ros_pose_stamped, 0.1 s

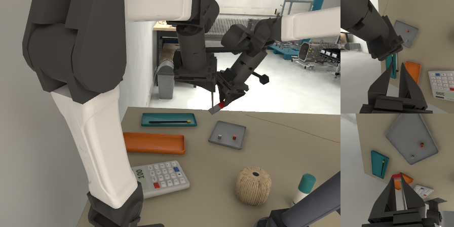R 406 -40 132, 20 41 -89, -85 -38 -37, 19. L 329 37 218, 47 -29 -84, -78 31 -54, 22. Camera -204 250 425, 87 -16 -47, -16 -99 3
right_pose: {position: {x: 0.4061, y: -0.0398, z: 0.1317}, orientation: {x: -0.831, y: 0.504, z: 0.022, w: 0.233}}
right_gripper: {position: 0.0187}
left_pose: {position: {x: 0.3292, y: 0.0368, z: 0.2179}, orientation: {x: -0.528, y: 0.799, z: -0.261, w: 0.120}}
left_gripper: {position: 0.0216}

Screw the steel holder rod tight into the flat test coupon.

right_pose: {position: {x: 0.4061, y: -0.0396, z: 0.1317}, orientation: {x: -0.831, y: 0.504, z: 0.022, w: 0.233}}
right_gripper: {position: 0.0087}
left_pose: {position: {x: 0.3319, y: 0.0388, z: 0.2187}, orientation: {x: -0.596, y: 0.750, z: -0.268, w: 0.098}}
